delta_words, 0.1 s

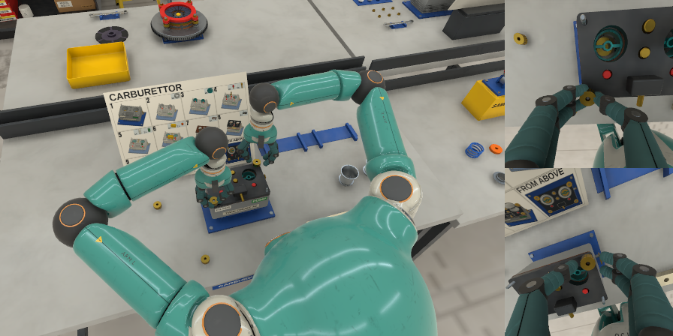R 61 791 629, 0 100 0, 100 0 2, 30, tips 0 -24 145, 12 23 146, -12 23 146. L -58 803 489, -1 100 -1, 98 1 20, 5, tips 0 13 146, 12 -9 147, -12 -9 147. Base. Camera 932, 5 80 60, 100 -6 0

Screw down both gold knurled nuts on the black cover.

R left 2 down 5 near 1t500500500i500500500m500500500 L down 1 away 1 close 5t500490497i500507497m500509496 B500500500
